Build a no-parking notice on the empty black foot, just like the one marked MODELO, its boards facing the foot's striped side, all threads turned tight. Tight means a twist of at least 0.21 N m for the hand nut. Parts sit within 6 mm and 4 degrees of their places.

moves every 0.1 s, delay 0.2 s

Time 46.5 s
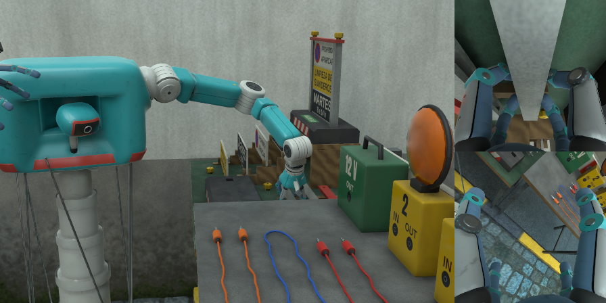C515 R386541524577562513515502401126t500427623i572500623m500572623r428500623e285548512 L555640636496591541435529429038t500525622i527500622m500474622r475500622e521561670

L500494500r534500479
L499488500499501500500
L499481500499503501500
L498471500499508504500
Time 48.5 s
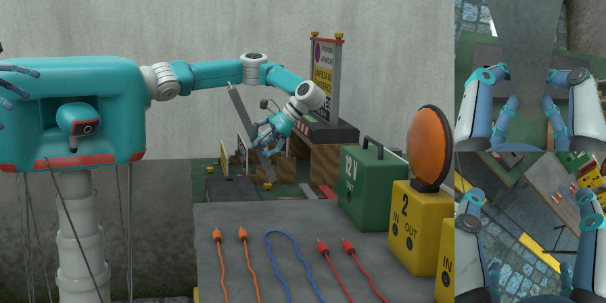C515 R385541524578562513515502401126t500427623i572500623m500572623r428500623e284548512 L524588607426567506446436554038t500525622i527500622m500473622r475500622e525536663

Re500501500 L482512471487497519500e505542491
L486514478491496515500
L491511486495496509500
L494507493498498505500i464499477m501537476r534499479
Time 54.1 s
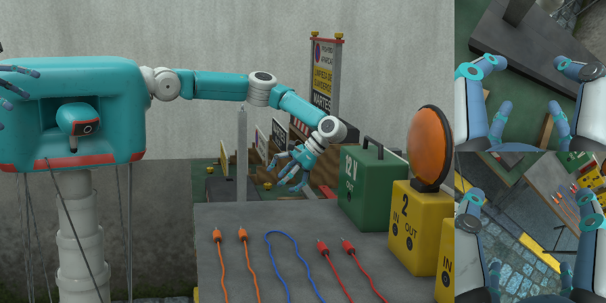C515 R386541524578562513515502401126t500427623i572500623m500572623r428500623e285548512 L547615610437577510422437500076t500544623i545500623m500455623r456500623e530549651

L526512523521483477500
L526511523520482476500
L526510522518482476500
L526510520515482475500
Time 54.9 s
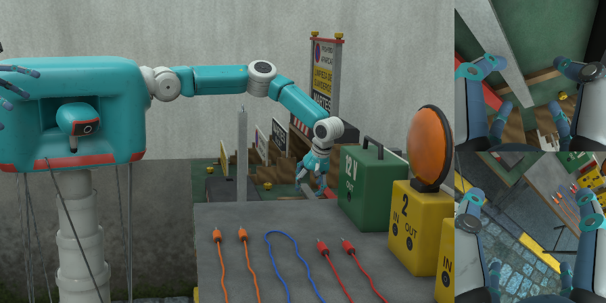C515 R385541524578562513515502401126t500427623i572500623m500572623r428500623e285548512 L569625628483592535421508439076t500544623i545500623m500455623r456500623e530543652

L506502505503492490500
L503501502501496495500
hold
hold
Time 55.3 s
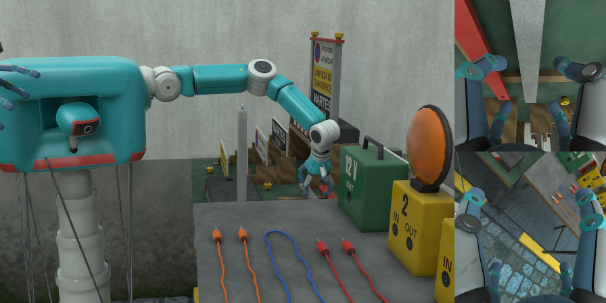C515 R386541524578562513515502401126t500427623i572500623m500572623r428500623e285548512 L574627631497592540436528429076t500544623i545500623m500455623r456500623e530542653

hold
L499501502
L499504504
L499510507e500503500
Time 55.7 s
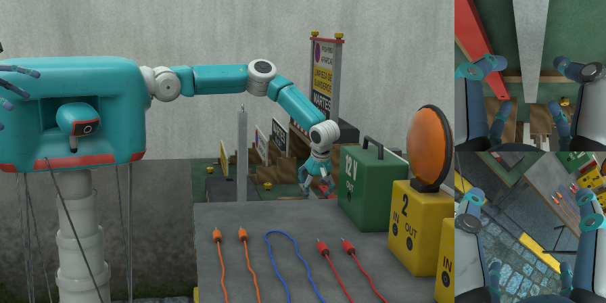C515 R386541524578562513515502401126t500427623i572500623m500572623r428500623e285548512 L574627631497592540436529429076t500544623i545500623m500455623r456500623e530542653

L499515509501500500500t500496500i496500500m500504500r504500500
L499517510t500495500i495500500m500505500r505500500
L499518509t500495500m500505500r505500500
L499516508t500496500i495500500m500505500r505500500
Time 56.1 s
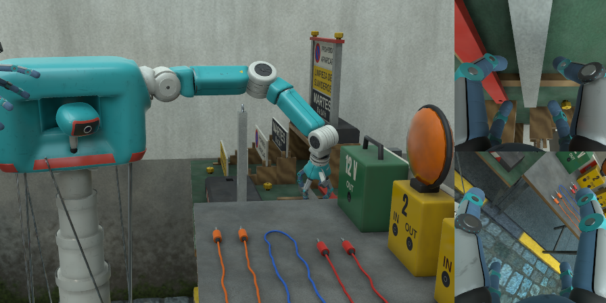C515 R386541524577562513515502401126t500427623i572500623m500572623r428500623e285548512 L574634635496591541436529429070t500542623i542500623m500458623r458500623e530545653

L498513507t500493499i491500499m500509499r509500499
L499507504t500497500i497500500m500503500r503500500
L500503502t500495500i496500500m500504500r505500500
L500500501t500496500i496500500m500504500r504500500
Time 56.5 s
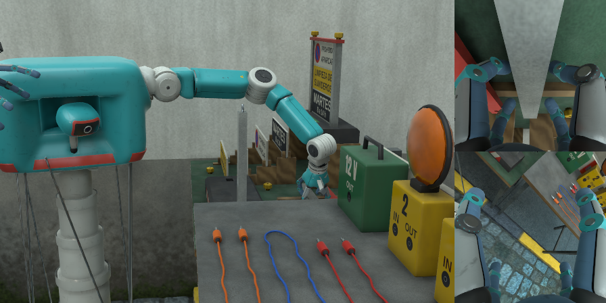C515 R386541524578562513515502401126t500427623i572500623m500572623r428500623e285548512 L573639637497591541436529429057t500535623i535500622m500465623r465500623e529549654

Lt500495500i496500500m500504500r505500500
Lt500495500i496500500m500504500r505500500
Lt500495500i496500500m500504500r505500500
Lt500495500i496500500m500504500r505500500
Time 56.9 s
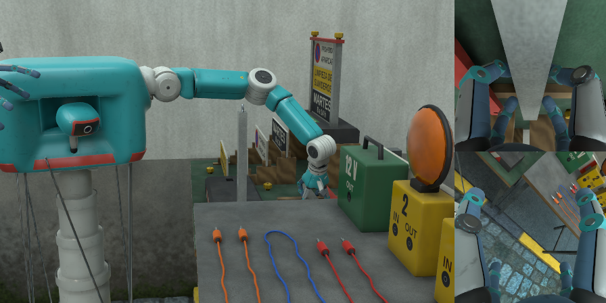C515 R386541524578562513515502401126t500427623i572500623m500572623r428500623e285548512 L573640637497591541436529429048t500530623i532500623m500468623r469500623e529549654

Lt500501500i496500500m500504500r505500500
L500497501t500492497i490500497m500510497r511500496
L500494501t500481492i475500489m500525489r525500488
L499489500500501500500t500472485i464500478m500537478r537500476
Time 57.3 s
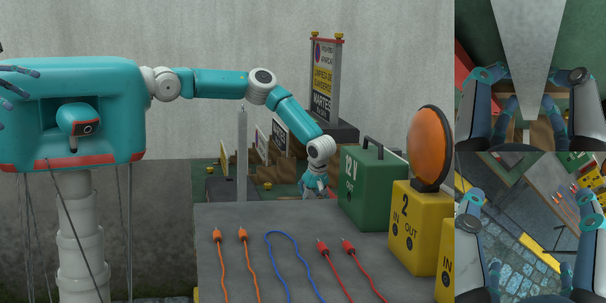C515 R386541524577562513515502401126t500427623i572500623m500572623r428500623e285548512 L573640638497591541436529429044t500528623i529500623m500471623r473500623e529549654

L499483499500502501500i464500477m500537477r536500476
L498478498499507501500r535500478
L496475497498512501500i463500477m500536478
L495476497498515502500i464500478
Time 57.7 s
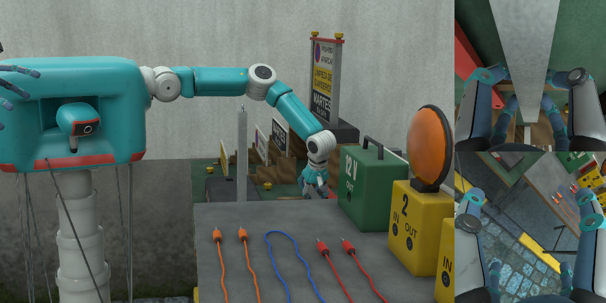C515 R386541524577562513515502401126t500427623i572500623m500572623r428500623e285548512 L573635637497591541434529431038t500524622i528500622m500473622r476500621e529546654

L495481497499515502500
L496488497499513502500
L497492498499510501500
L498495499499505501500
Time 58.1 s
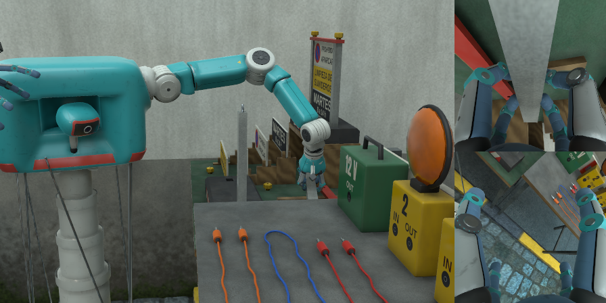C515 R386541524577562513515502401126t500427623i572500623m500572623r428500623e285548512 L571626636504592539418526448038t500524622i527500622m500473622r476500621e528531654

hold
hold
hold
R499495501e499495501 L500495500e500496500
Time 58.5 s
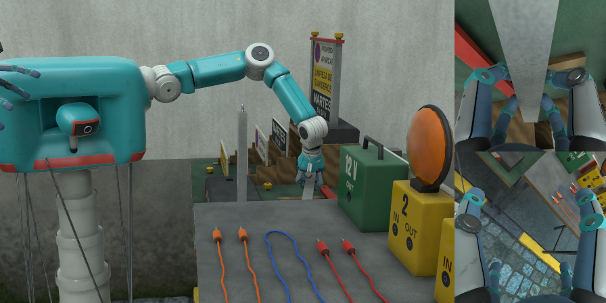C515 R386541524577562513515502401126t500427623i572500623m500572623r428500623e285548512 L571626635505592538416525452038t500524622i527500622m500473622r476500621e528529654

R499489501e498488502 L500489500e500490500
R500483501e498482502 L500482501e499485502
R500479501e498478502 L500478501e499481503
R499474501e499474502 L500474501e499476502
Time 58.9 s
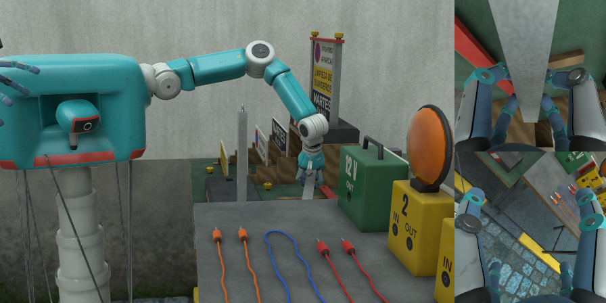C515 R386537524577562513515502401126t500427623i572500623m500572623r428500623e284543513 L571622635505592538416525452038t500524622i527500622m500473622r476500621e528526654

R499471500e499473501 L500470500e499473501
R499475500e499476501 L499474500e499477502
R500477500e499478501 L499477500t500476487i464499477m501536477r534499479e499480502
R500480500e499481501 L500480500i464499477m501536477r534499479e499482502
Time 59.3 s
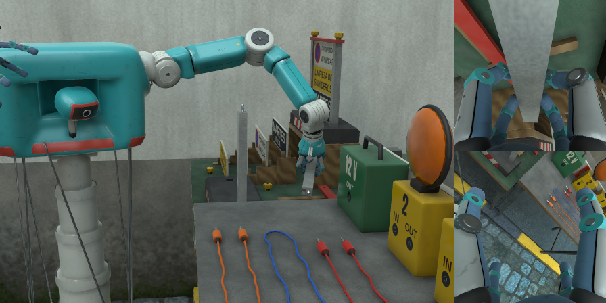C515 R385526524577562513515502401126t500427623i572500623m500572623r428500623e284532513 L571611635505592538416525452038t500524622i527500622m500473622r476500621e528515654

R500481501e499482501 L500480500i464499477m501536477r534499479e500482502
R499479501e499479501 L500477500i464499477m501536477r534499479e500480502
R499478501e499478502 L500476501i464499477m501536477r534499479e500479502
R500477500e499477501 L499476501i464499477m501536477r534499479e499479502
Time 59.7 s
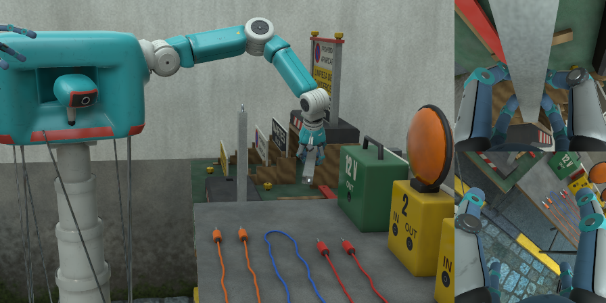C515 R386518524577562513515502401126t500427623i572500623m500572623r428500623e284523514 L571602635505592538416525452038t500524622i527500622m500473622r475500621e528508655

R500480500e499480501 L499480500i464499477m502536477r534499479e500482502
R499479500e499480501 L500479500i464499477m502536477r534499479e500481501
R499478501e499479501 L500477500i464499477m502536477r534499479e500479501
R499478501e499478501 L500477501i463499477m502536477r534498479e500479501
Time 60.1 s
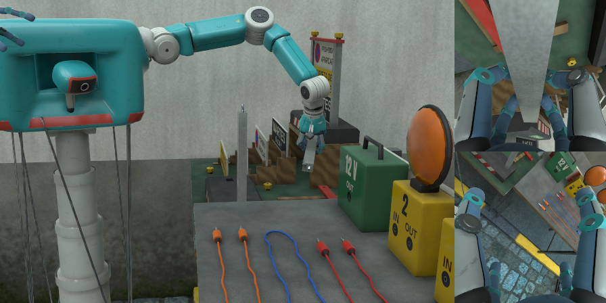C515 R386509524577562513515502401126t500427623i572500623m500572623r428500623e283513514 L571593635505592538416525451038t500524622i527500622m500473622r475500621e528499656

R500481501e498479502 L499480500i463498477m502536477r534498480e500482502
R500486500e497484502 L500485500i463498477m502536477r534498480e500487502
R499492500e498492501 L500492501i463498477m502536477r534498480e500494502
Li463498476m502536477r534498479
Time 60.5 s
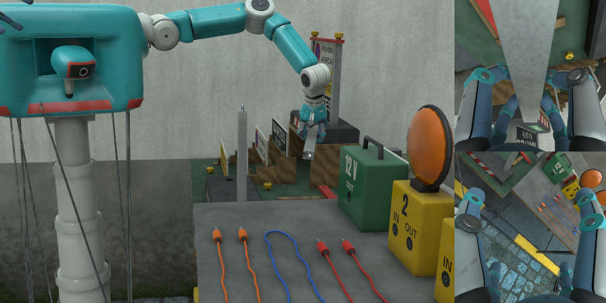C515 R386501524577562513515502401126t500427623i572500623m500572623r428500623e283505515 L571585635505592538416525451038t500524622i527500622m500473622r475500622e528492656

L499497500i463498476m502536477r534498479
Li463498476m502536477r534498479
R500498501 Li463498476m502536477r534498479
Li463498476m502536477r534498479
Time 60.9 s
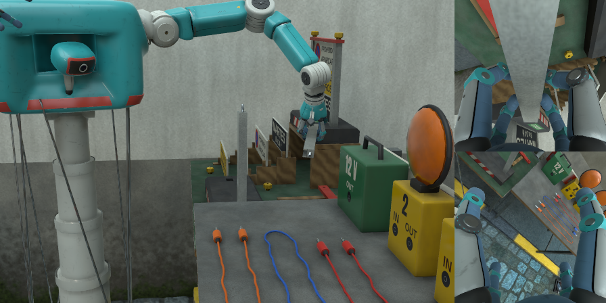C515 R386501524577562513515502401126t500427623i572500623m500572623r428500623e283504515 L571585636505592538416525451038t500524622i527500622m500473622r475500622e528492656

Li463498476m502536477r534498479 B497500505
Li463498476m502536477r534498479 B491500517
Li463498476m502536477r534498480 B483499534
L498498505i463498476m502536477r534498480 B475500548
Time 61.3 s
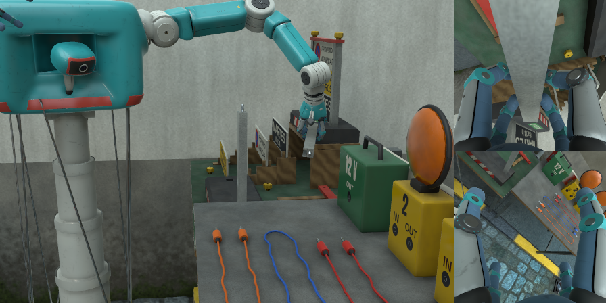C515 R386501524577562514516502401126t500427623i572500623m500572623r428500623e283504515 L570585638504592539417525451038t500524622i527500622m500473622r475500622e527491657

R499498504 L499498505i463498476m502536477r534498480 B469501557
Li463498476m502536477r534498480 B467502567
R501499499 Li463498476m502536477r534498480 B466503576
L500499500i463498476m502536477r534498480 B468503576
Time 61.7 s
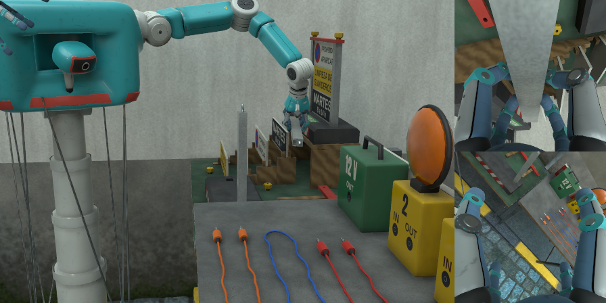C515 R393500538574562526531502405126t500427623i572500623m500572623r428500623e293504512 L557585678499592539425525439038t500524622i527500622m500473622r475500622e512491691

Li463498476m502537477r533498480 B473504571
Lt500477488i463498476m503537477r533498480 B480505562
Li463498476m503537477r533498480 B488506547
L501498498i463498476m503537477r533497480
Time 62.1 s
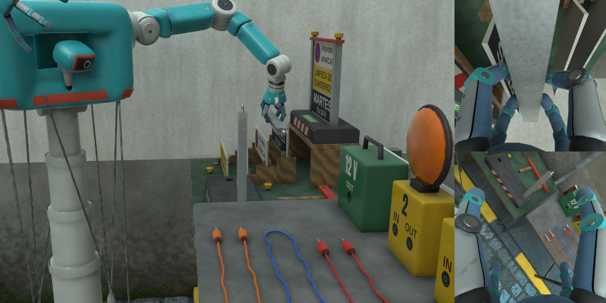C515 R399500551570562536544502410126t500427623i572500623m500572623r428500623e304504510 L542585713493592538435525429038t500524622i527500622m500473622r475500622e495491719

R499499498 L500497497i463498476m503537477r533497480
R499499498 L501497496i463498476m503537477r533497480
R498499500 Li463498476m503537477r533497481
Li463498476m503537477r533497481
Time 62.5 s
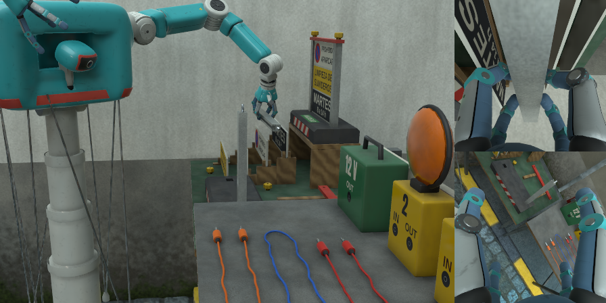C515 R403501552568562539549502413126t500427623i572500623m500572623r428500623e309504508 L537585721491592538438525425038t500524622i527500622m500473622r475500622e489491726

Li463498476m503537477r533497481
Li463498476m503537477r533497481
Li463497476m503537477r533497481
Li463497476m503537477r533497481
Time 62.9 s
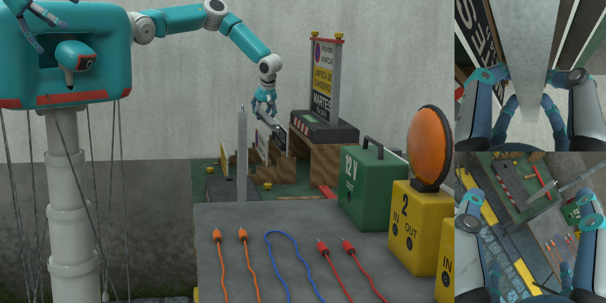C515 R402501552568562539549502413126t500427623i572500623m500572623r428500623e309504508 L537585721491592538438525425038t500524622i527500622m500473622r475500622e489491726

Li463497476m503537477r533497481
L499498500500502500500i463497476m503537477r533497481 B500500500
L499497498499506501500i463497476m503537477r533497481
L497497497499514501500i463497476m503537476r533497481
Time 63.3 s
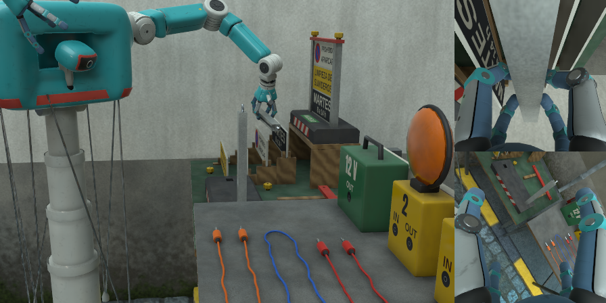C515 R402501553568562539549502413126t500427623i572500623m500572623r428500623e309504508 L537585721492592538437525426038t500524622i527500622m500473622r475500622e489491726

L496496494499523502500i463497476m503537476r533497481
L495495492499531504500i463497475m503537476r533497481
L494495490500538505500i463497475m503537476r533497481
L492496489502542505500i463497475m503537476r533497481
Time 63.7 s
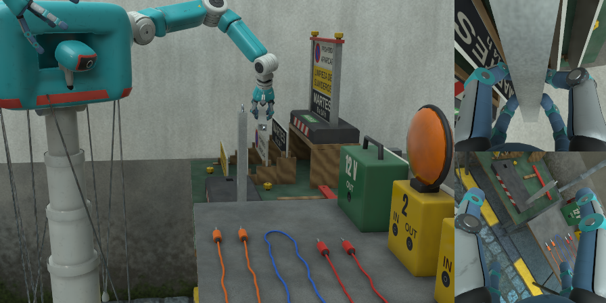C515 R402501553568562539549502413126t500427623i572500623m500572623r428500623e309504508 L536584719501592538416521449038t500524622i527500622m500473622r475500622e489485725

L490496487503543505500i463497475m503537476r533497481
L490496486505543505500i463497475m503537476r533497481
L490496485507542504500i463497475m503537476r533497481
L489497485509542504500i463497475m503537476r533497481
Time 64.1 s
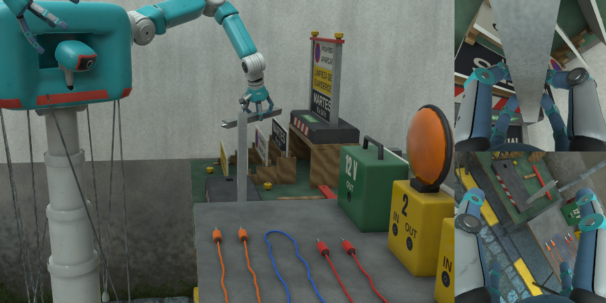C515 R402501552568562539549502413126t500427623i572500623m500572623r428500623e309504508 L533583713519591537402516511038t500524622i527500622m500473622r475500622e488477721

L489498484511542505500i463497475m503537476r533497481
L489499484513541504500i463497475m503537476r533497481
L488499484515541504500i463497475m503537476r533497481
L488500483517540503500t500478488i463497475m503537476r532497481
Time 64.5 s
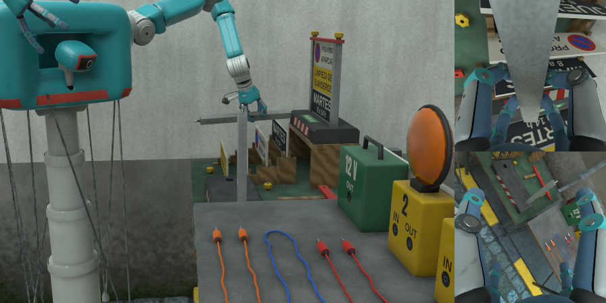C515 R402501552568562539549502413126t500427623i572500623m500572623r428500623e309504508 L529583706536586535427503569038t500524622i527500622m500473622r475500622e488475720

L488500482518539503500i463497475m503537476r532497481
L487501483520539503500i463497475m503537476r532497481
L487501483521538502500i463497476m503537476r532497482
L486502482523537502500i463497476m503537476r532497482
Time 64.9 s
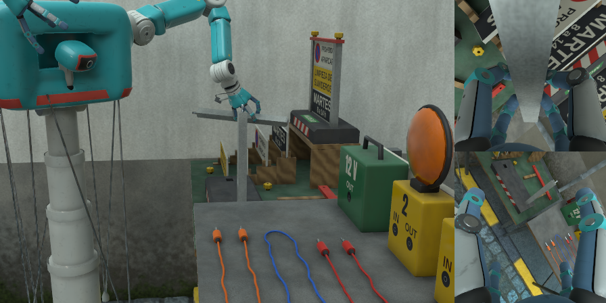C515 R402501552568562539549502413126t500427623i572500623m500572623r428500623e309504508 L524583699553579531479477595038t500524622i527500622m500473622r475500622e488482724

L486503481525536501500t500478489i463497475m503537476r532497482
L486503481527535501500i463497475m503537476r532497482
L485504481528534500500i463497475m503537476r532497482
L485504481530534500500i463497475m503537476r532497482
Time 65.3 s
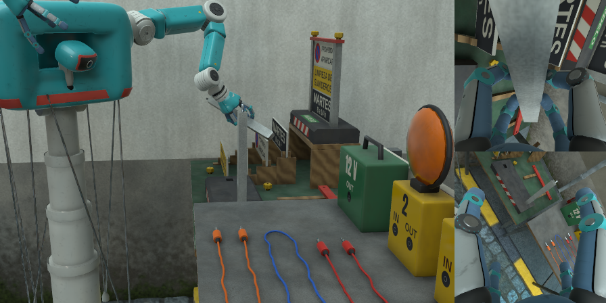C515 R402501552568562539549502413126t500427623i572500623m500572623r428500623e309504508 L519585692565571527523448582038t500524622i527500622m500473622r475500622e488494728

L485505481531532499500i463497475m503537476r532497482
L485506481532531498500i463497475m503537476r532497482
L485507482533530498500i463497475m503537476r532496482
L485508482535528498500i463497475m503537476r532496482
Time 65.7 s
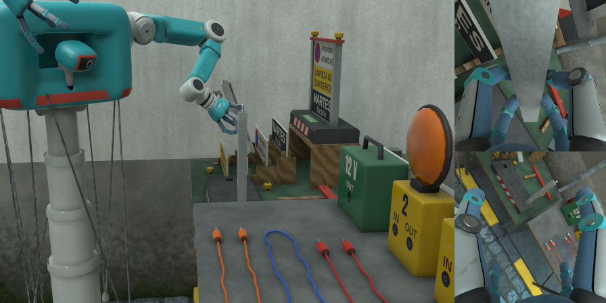C515 R402501552568562539549502413126t500427623i572500623m500572623r428500623e309504508 L512588682579558520553419525038t500524622i527500622m500473622r475500622e487515729

L485508483536526497500i463497475m503537476r532496482
L486509484535525497500i463497475m503537476r532496482
L489508487531521497500i463497475m503537476r532496482
L491507490524515498500i463497476m503537476r532496482
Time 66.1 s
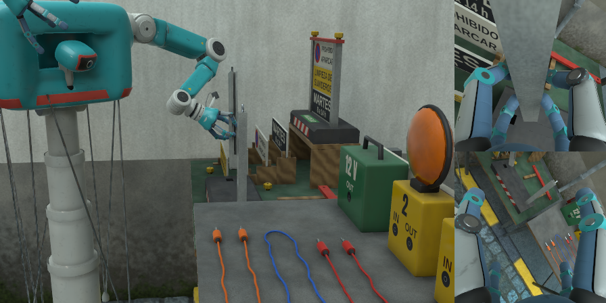C515 R402501552568562539549502413126t500427623i572500623m500572623r428500623e309504508 L506592675588546514547421461038t500524622i527500622m500473622r475500622e487530723

L494505493516510499500i463497476m503537476r532496482
L497503497509506500500i463497476m503537476r532496482
L498500500504502500500i463497475m503537475r532496482
L499499500i463497475m503537475r532496482
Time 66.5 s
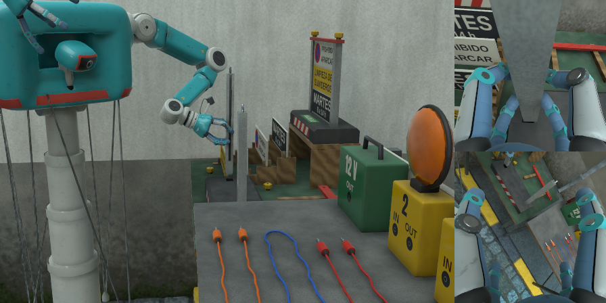C515 R402501552568562539549502413126t500427623i572500623m500572623r428500623e309504508 L504594671591541510537434434038t500524622i527500622m500473622r475500622e487535719

Li463497475m503537475r532496482
Li463497475m503537476r532496482
Li463497475m503537475r532496482
L500500501i463497475m503537475r532496482
L500503500501500499500i463497475m503537475r532496482
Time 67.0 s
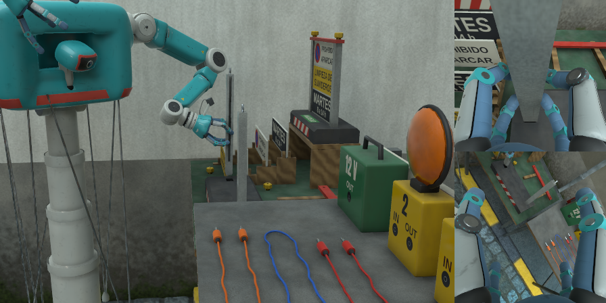C515 R402501552568562539549502413126t500427623i572500623m500572623r428500623e309504508 L504595671591541510537435434038t500524622i527500622m500473622r475500622e487535719

L500506500i463497475m503537475r532496482
L500507499501500499500i463497475m503537475r532496482
L500508499i463497475m503537475r532496482
L500508499i463497475m503537475r532496482
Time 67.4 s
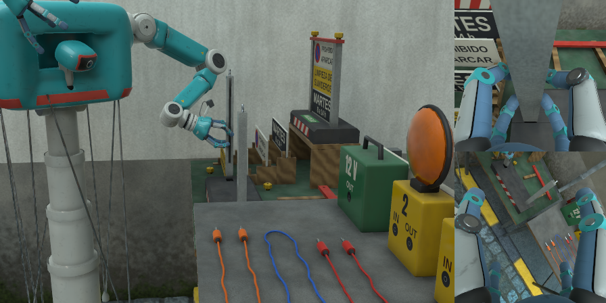C515 R402501552568562539549502413126t500427623i572500623m500572623r428500623e309504508 L504596671591540511536435433038t500524622i527500622m500473622r475500622e487537718

L499507500i463497475m504537475r532496482
L499506501i463497475m504537475r532496482
L499504501i463496475m504537475r532496482
L499503500i463496475m504537475r532496482
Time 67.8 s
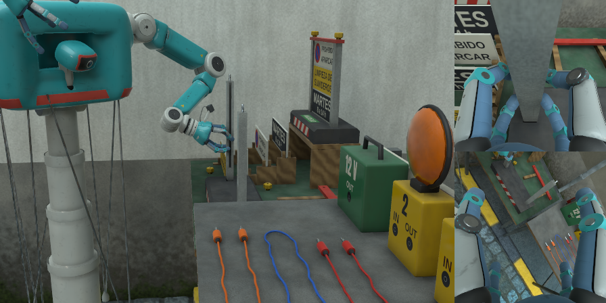C515 R402501552568562539549502413126t500427623i572500623m500572623r428500623e309504508 L504601671591539511536435433038t500524622i527500622m500473622r475500622e486540717

Li463496475m504537475r532496482
L500500500i463496475m504537475r532496482
Li463496475m504537475r532496482
Li463496475m504537475r532496482
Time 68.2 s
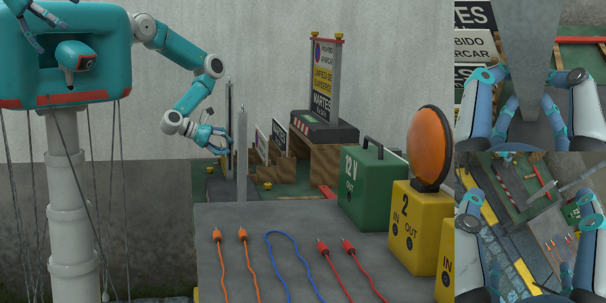C515 R402501552568562539549502413126t500427623i572500623m500572623r428500623e309504508 L504602671591539511536436433038t500525622i527500622m500473622r475500622e485541717

Lt501478489i463496475m504537475r532496482
Li463496475m504537475r532496482
L500499500500500499500i463496475m504537475r532496482
L499501500i463496475m504537475r532496482
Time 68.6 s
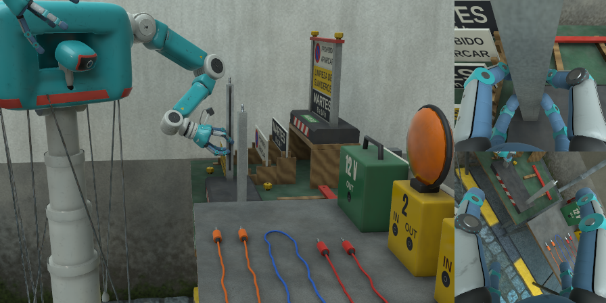C515 R402501552568562539549502413126t500427623i572500623m500572623r428500623e309504508 L504603671591539511536436433038t500525622i527500622m500473622r475500622e485541717

L499505500i463496475m504537475r532496482
L500510501i463496475m504537475r532496482
L500513501i463496475m504537475r532496482
L499514500i463496475m504537475r532496482
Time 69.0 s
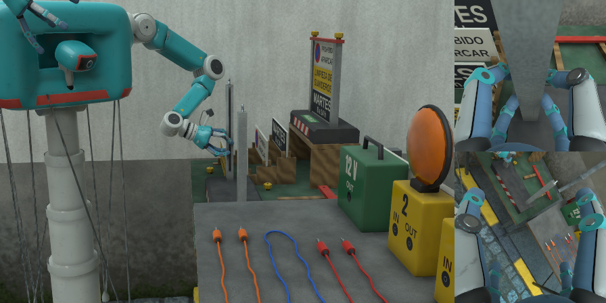C515 R402501552568562539549502413126t500427623i572500623m500572623r428500623e309504508 L504605671591539511536436432038t500525622i527500622m500473622r475500622e485543716

L499512500i463496475m504537475r532496482
L499509500i463496475m504537475r532496482
L500506500t500488495i477498489m502523489r519498492
L500504500t500499500i497500500m500503500r502500500
